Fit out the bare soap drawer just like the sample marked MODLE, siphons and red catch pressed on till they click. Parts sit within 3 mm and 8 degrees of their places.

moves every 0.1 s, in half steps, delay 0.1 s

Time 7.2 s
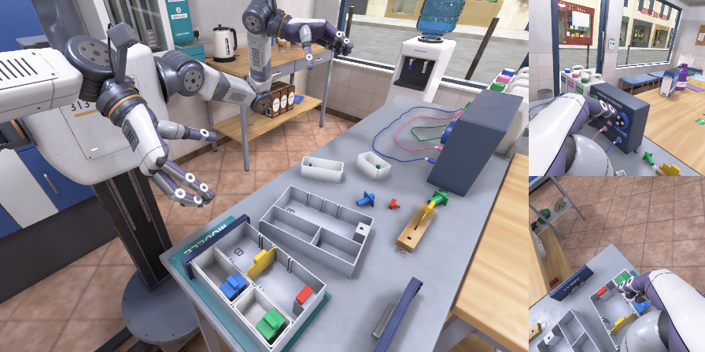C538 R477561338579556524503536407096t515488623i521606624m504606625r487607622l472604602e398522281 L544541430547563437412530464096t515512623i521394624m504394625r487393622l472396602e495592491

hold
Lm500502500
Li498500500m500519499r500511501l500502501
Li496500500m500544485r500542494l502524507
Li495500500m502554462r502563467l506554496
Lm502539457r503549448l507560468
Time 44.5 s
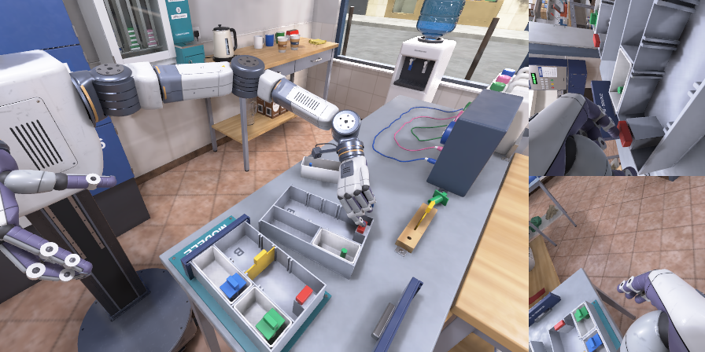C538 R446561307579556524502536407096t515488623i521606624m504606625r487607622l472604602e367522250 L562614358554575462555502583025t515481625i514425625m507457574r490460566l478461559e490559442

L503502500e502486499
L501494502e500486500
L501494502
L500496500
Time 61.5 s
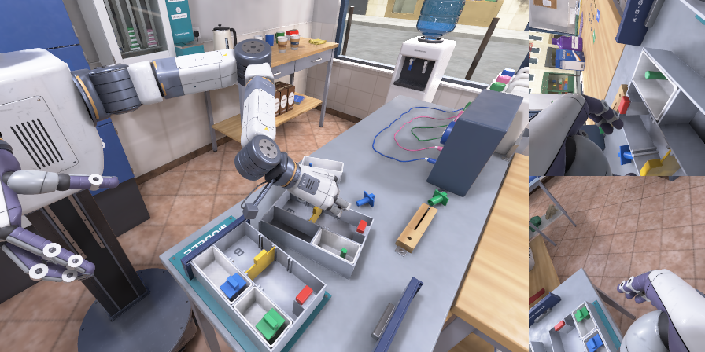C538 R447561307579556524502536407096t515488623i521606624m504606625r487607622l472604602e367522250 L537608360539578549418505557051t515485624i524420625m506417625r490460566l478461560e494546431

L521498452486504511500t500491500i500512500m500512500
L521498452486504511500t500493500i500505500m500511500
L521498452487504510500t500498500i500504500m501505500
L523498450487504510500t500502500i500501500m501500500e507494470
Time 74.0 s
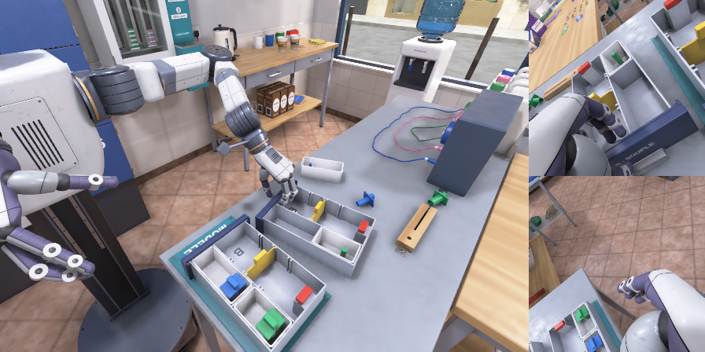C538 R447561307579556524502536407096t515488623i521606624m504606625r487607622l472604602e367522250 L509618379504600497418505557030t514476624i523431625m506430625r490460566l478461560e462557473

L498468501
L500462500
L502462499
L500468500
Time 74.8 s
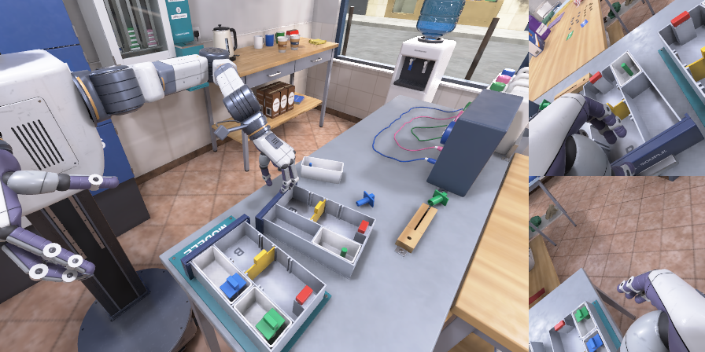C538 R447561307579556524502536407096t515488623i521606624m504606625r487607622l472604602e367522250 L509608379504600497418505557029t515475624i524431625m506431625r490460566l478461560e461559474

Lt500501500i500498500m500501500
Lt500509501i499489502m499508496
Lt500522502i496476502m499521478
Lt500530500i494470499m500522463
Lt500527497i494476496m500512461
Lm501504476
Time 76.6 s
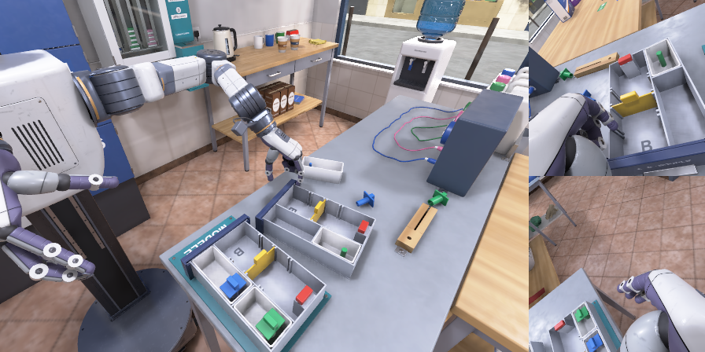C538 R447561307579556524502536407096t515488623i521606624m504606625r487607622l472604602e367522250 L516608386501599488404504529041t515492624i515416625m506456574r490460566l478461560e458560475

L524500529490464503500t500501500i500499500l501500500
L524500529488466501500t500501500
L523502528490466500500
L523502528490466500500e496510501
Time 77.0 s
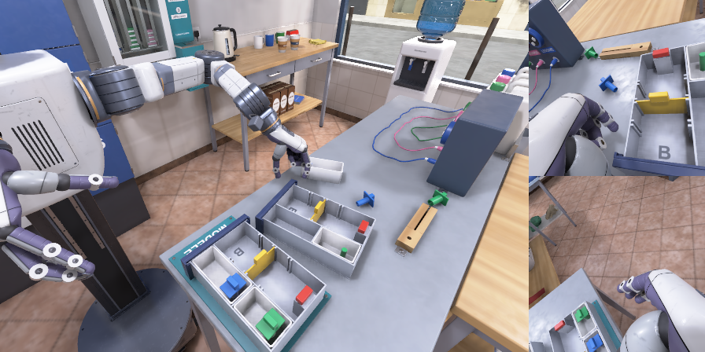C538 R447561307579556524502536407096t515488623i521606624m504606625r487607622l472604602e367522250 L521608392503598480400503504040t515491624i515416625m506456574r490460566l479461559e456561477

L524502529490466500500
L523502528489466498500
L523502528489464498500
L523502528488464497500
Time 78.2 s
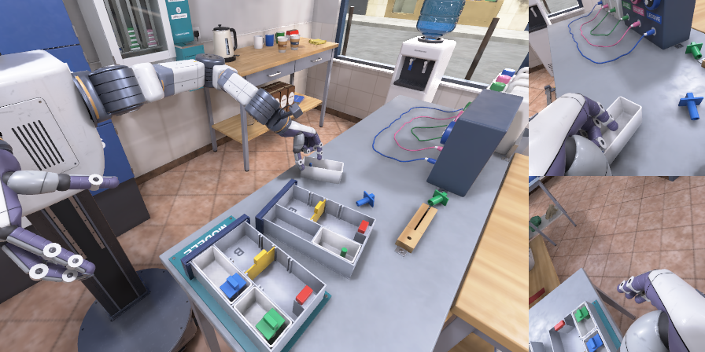C538 R447561307579556524502536407096t515488623i521606624m504606625r487607622l472604602e367522250 L536609408528591468423501436041t515491624i515415625m506456574r490460566l479461560e456564476

L522506526491466492500
L522506526493464490500
L522506523493464490500
L524506525496466491500
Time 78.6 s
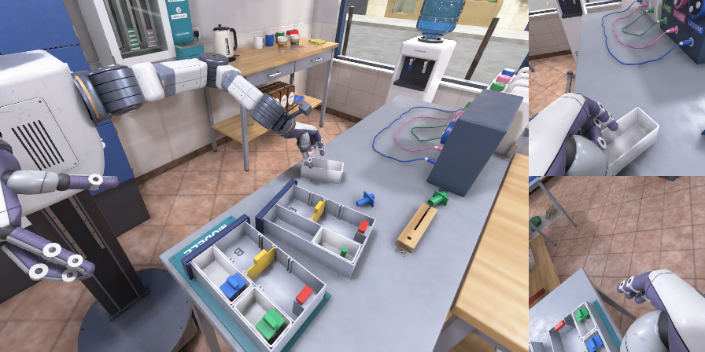C538 R447561307579556524502536407096t515488623i521606624m504606625r487607622l472604602e367522250 L541610414543586472444501417041t515491624i515415625m506456574r490460566l479461560e460563474

L521508522496468491500
L517510520497472492500
L512512516498480494500
L507508510499488496500
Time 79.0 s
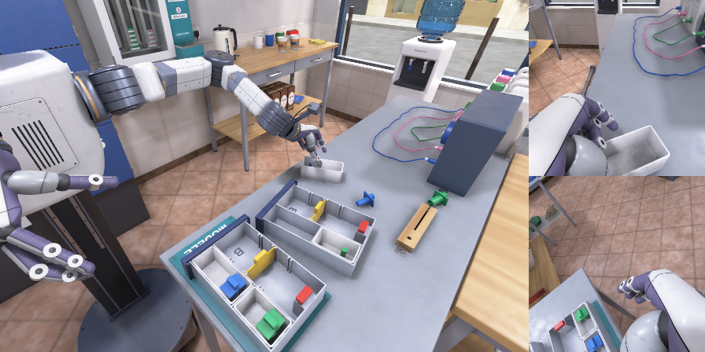C538 R447561307579556524502536407096t515488623i521606624m504606625r487607622l472604602e367522250 L546612419554582480465500406041t515491624i515415625m506456574r490460566l479461560e464561471

L504504505499494498500
hold
hold
hold
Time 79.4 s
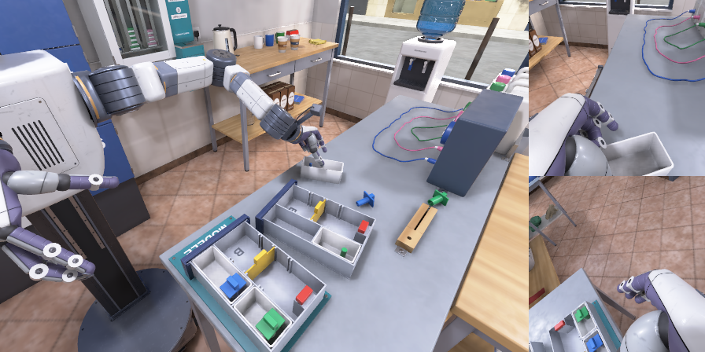C538 R447561307579556524502536407096t515488623i521606624m504606625r487607622l472604602e367522250 L547613421556581483471500404041t515491624i515415625m506456574r490460566l479461560e466560470

L500506497
L500514497
L502524499500502500500
L502530499
L500528500
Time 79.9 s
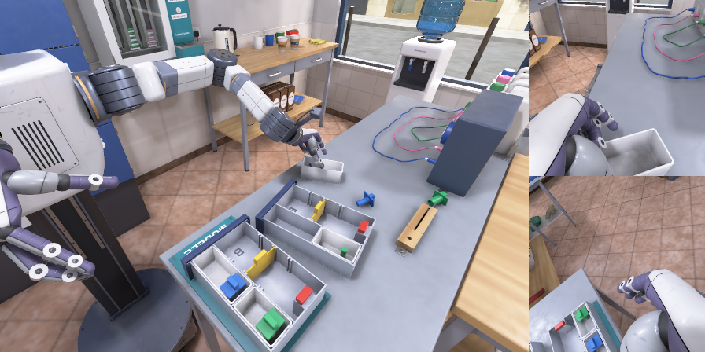C538 R447561307579556524502536407096t515488623i521606624m504606625r487607622l472604602e367522250 L548615420556581483470500405041t515491624i515415625m506456574r490460566l479461560e466560470

L498524501
L500512500
L500504500
hold
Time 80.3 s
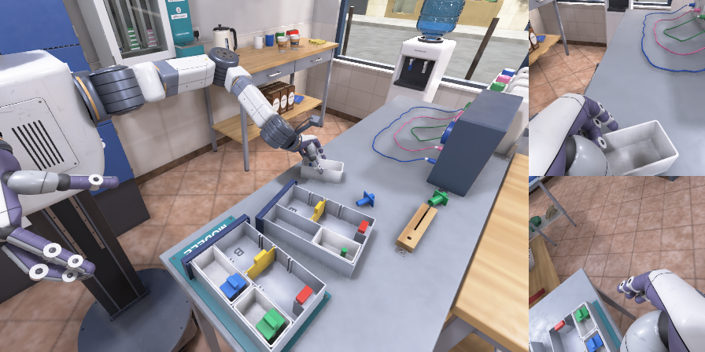C538 R447561307579556524502536407096t515488623i521606624m504606625r487607622l472604602e367522250 L548620420556581482470500405041t515491624i515415625m506456574r490460566l479461560e468559469

hold
Lt500495500i500505500
hold
Li500505500
Lt500501500i500501500
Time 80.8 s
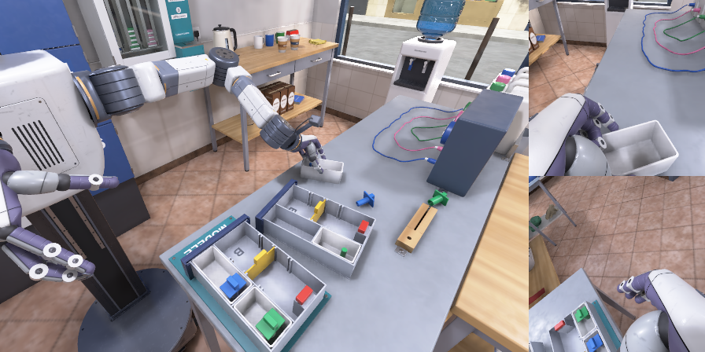C538 R447561307579556524502536407096t515488623i521606624m504606625r487607622l472604602e367522250 L548620420556581482470500405036t515488624i515419625m506456574r490460566l479461560e468559469

Lt500496500i500505500m500500499r500500499l500500499
Lt501491499i501509499m500500497r500500497l500500498
Lt501488499i501511499l501500497
Lm500500497r500500497
L500494500t501487499i501512499m500500497r500500497l501499497
L500482500m500500497r500500497
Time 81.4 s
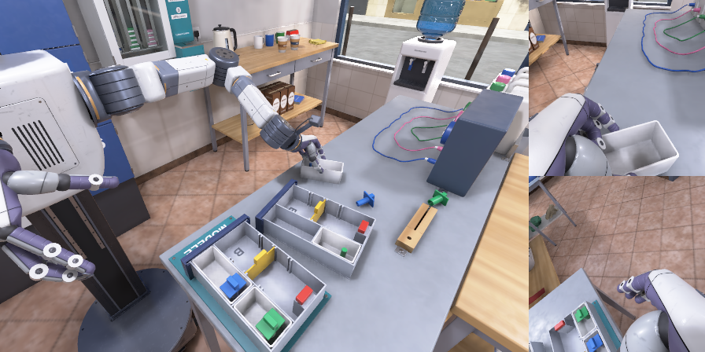C538 R447561307579556524502536407096t515488623i521606624m504606625r487607622l472604602e367522250 L548620420556581482470500405034t515487624i515421625m506456571r490460563l479461557e468559469

L500466500m500500497r500500497l500500498
L500452500m500500497r500499497l500500498
L500440500
L500428500m500500497r500499498l500499498
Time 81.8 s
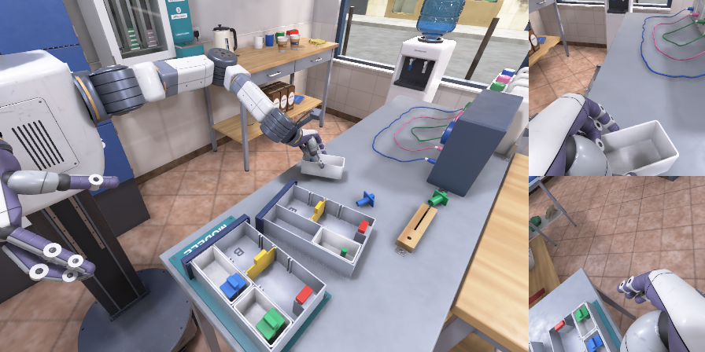C538 R447561307579556524502536407096t515488623i521606624m504606625r487607622l472604602e367522250 L548614420556581482470500405034t515487625i515421625m506456567r490460559l479460554e466559470

L500430500e492512503
L500444500
L500464500m500499498r500499499l500499499
hold
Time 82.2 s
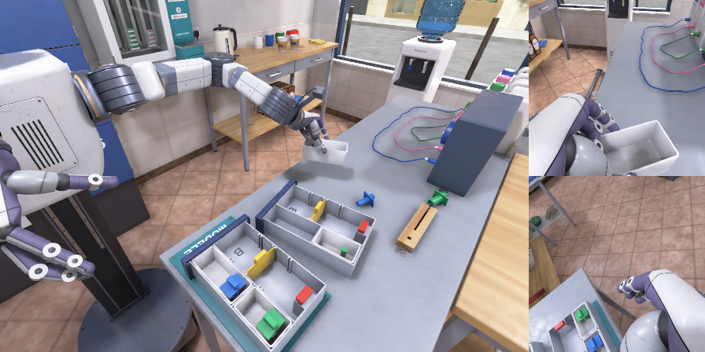C538 R447561307579556524502536407096t515488623i521606624m504606625r487607622l472604602e367522250 L548600420556581482470500405034t515487625i515421625m506456564r490459557l479459552e464561471

hold
Lr499499499
hold
hold
B500502497
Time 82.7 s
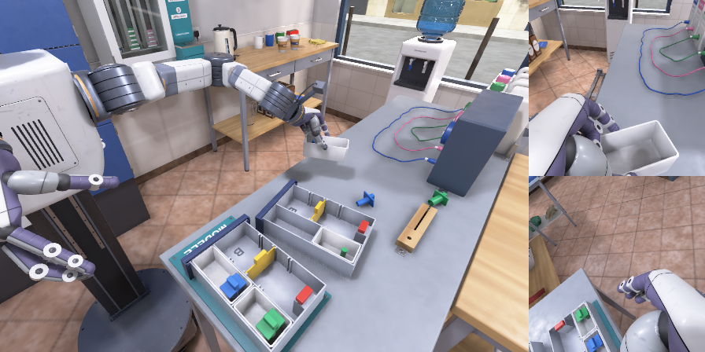C538 R447561307579556524502536407096t515488623i521606624m504606625r487607622l472604602e367522250 L548598420556581482470500405034t515487625i515421625m506455562r490458556l478459551e464561471

B500506492
B500510486
B500514480
B499519475
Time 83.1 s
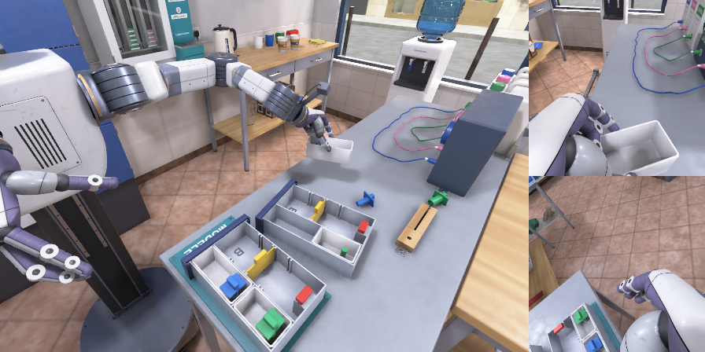C538 R446561306580556522500536407096t515488623i521606624m504606625r487607622l472604602e366522252 L550598418556581481468500405034t515487625i515421625m506455562r490458556l478459551e468561470

B499524470
B499528464
B497532459
B495537454
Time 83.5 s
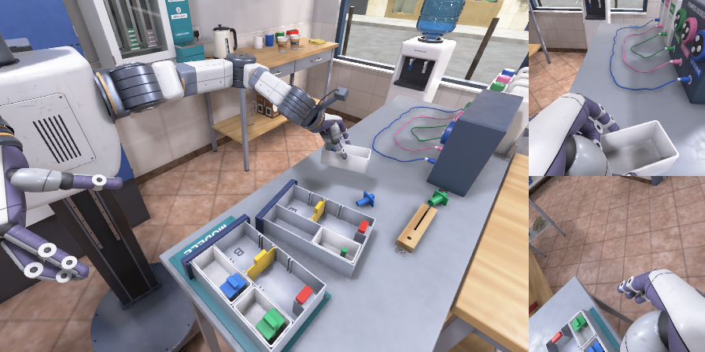C538 R447561306582556514491536407096t515488623i521606624m504606625r487607622l472604602e361522259 L562598406553581475458500409034t515487625i515421625m506455562r490458556l478459551e483561468

B494541449
B492545445
B489549441
B486553438
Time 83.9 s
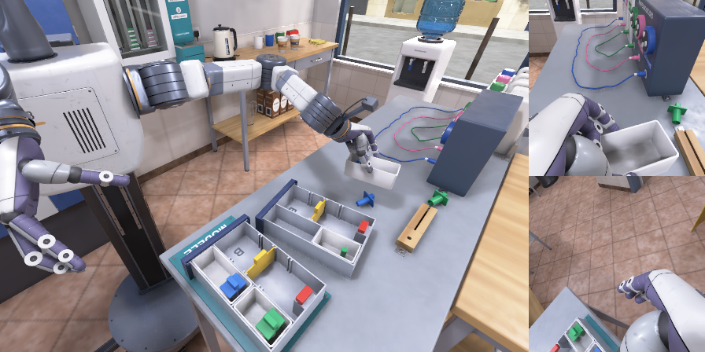C538 R447561309583556501476536410096t515488623i521606624m504606625r487607622l472604602e355522274 L575598389549581467444500417034t515487625i515421625m506455562r490458556l478459551e507561462

B482556435
B478559432
B474561429
L501500502 B469561429
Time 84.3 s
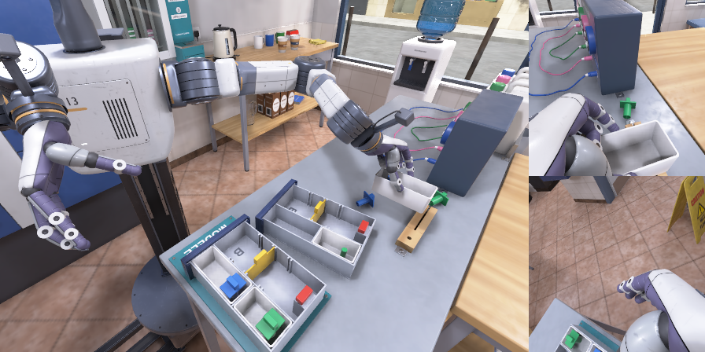C538 R446561317581556484458536417096t515488623i521606624m504606625r487607622l472604602e350522300 L588598370541581458429500430034t515487625i515421625m506455562r490458556l478459551e535561455

B465561427
B461562424
B457560424
B453557424
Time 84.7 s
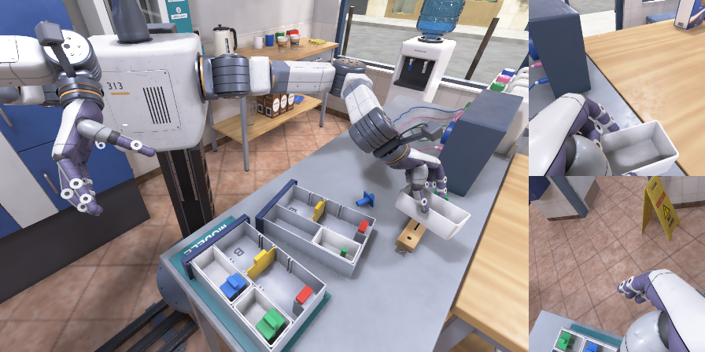C538 R444561332576556466441536428096t515488623i521606624m504606625r487607622l472604602e347522337 L595598352531581450415500448034t515487625i515421625m506455562r490458556l478459551e562561446

B450554423
B448550425
B446546426
B445542427
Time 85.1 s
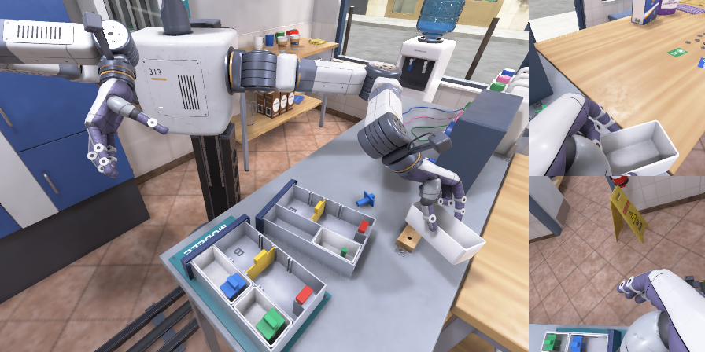C538 R442561353566556450426536443096t515488623i521606624m504606625r487607622l472604602e349522379 L593598338519581444405500468034t515487625i515421625m506455562r490458556l478459551e583561436

B445538428
B446533431
B448527435
B450523437
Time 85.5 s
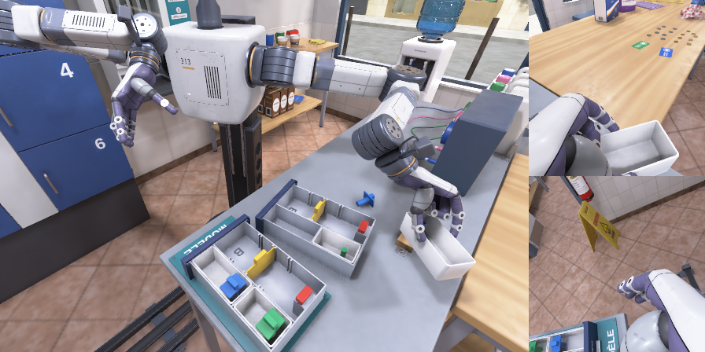C538 R439561377554556437416536460096t515488623i521606624m504606625r487607622l472604602e354522423 L584598330506581442401500489034t515487625i515421625m506455562r490458556l478459551e596561428

B453519440
B456515444
B460512450
B464510454
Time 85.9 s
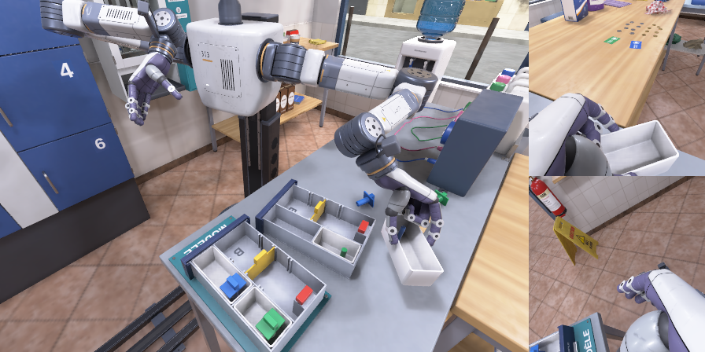C538 R436561400542556428410536476096t515488623i521606624m504606625r487607622l472604602e362522460 L570598328496581442400500507034t515487625i515421625m506455562r490458556l478459551e600561421

B468507458
B473504463
B476504468
B480503473
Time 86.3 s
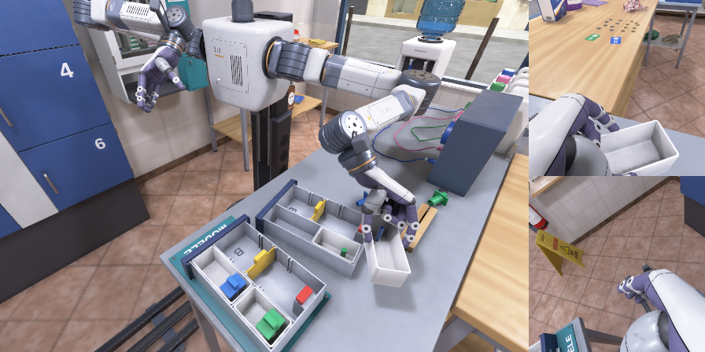C538 R434561416532556424408536487096t515488623i521606624m504606625r487607622l472604602e368522487 L558598328489581443402500520034t515487625i515421625m506455562r490458556l478459551e599561417

B485501479
B490501485
B493501490
hold
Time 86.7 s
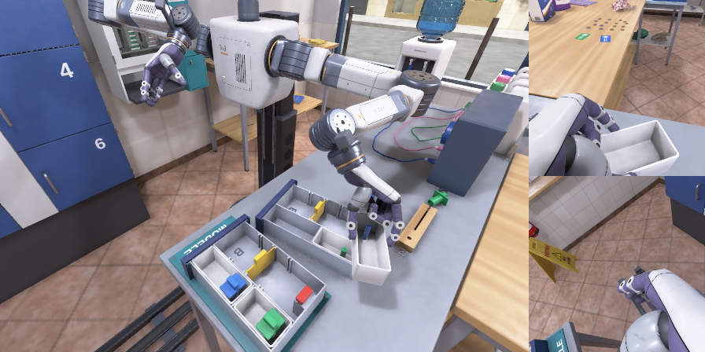C538 R433561424528556422407536493096t515488623i521606624m504606625r487607622l472604602e372522500 L552598329485581443403500525034t515487625i515421625m506455562r490458556l478459551e598561415

hold
hold
hold
hold
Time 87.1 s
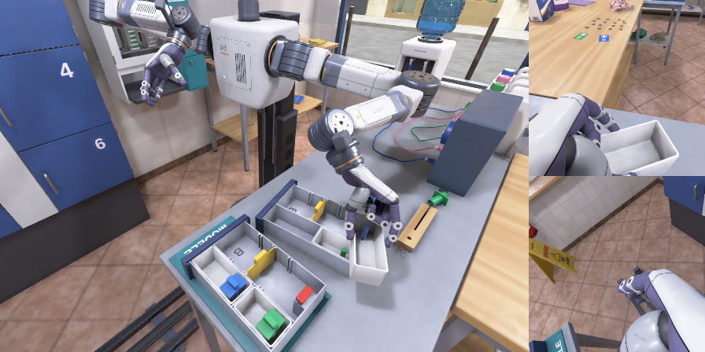C538 R433561424528556422407536493096t515488623i521606624m504606625r487607622l472604602e373522501 L551598329485581443403500526034t515487625i515421625m506455562r490458556l478459551e598561414

hold
L496496505496504501500
L492492509490510503500
L488492517481516504500
L483494520476522505500
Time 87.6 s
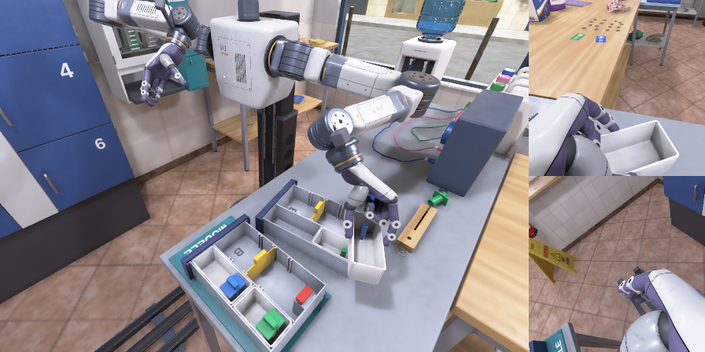C538 R433561424528556422407536493096t515488623i521606624m504606625r487607622l472604602e373522501 L551598329483580442404500528034t515487625i515421625m506455562r490458556l478459551e599562416

L482498523475526504500
L481500522475528504500
L481500522476530501500t500488499r500499500
L480500520477530500500
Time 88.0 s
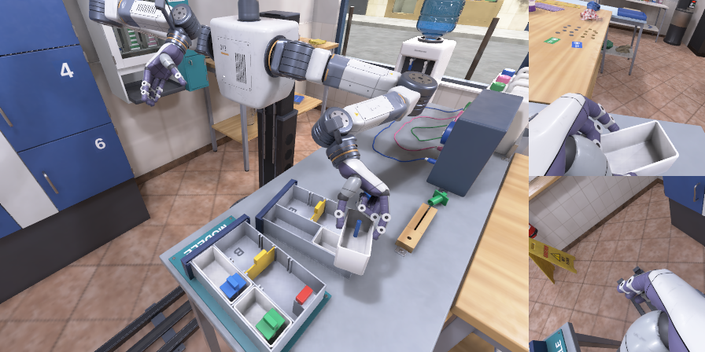C538 R433561424528556422407536493096t515488623i521606624m504606625r487607622l472604602e373522501 L546596333469567433411504545034t515487625i515421625m506455562r490458556l478459551e604566427

L480500520480532500500e515520556
L480500520482534499500
L483500520483534498500
L482502519485534496500
